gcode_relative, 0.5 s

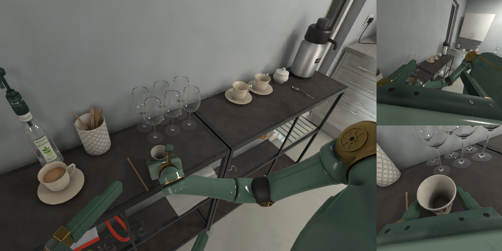R 573 -370 39, 46 -75 -47, -85 -53 2, 80. L 440 40 472, -28 -96 -7, -96 29 -8, 110. Camera 391 146 730, 11 -72 -69, -98 -20 5

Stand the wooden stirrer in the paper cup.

T1 G91 G1 X-8.1 Y13.6 Z6.8
T2 G91 G1 X0.0 Y-0.1 Z0.0
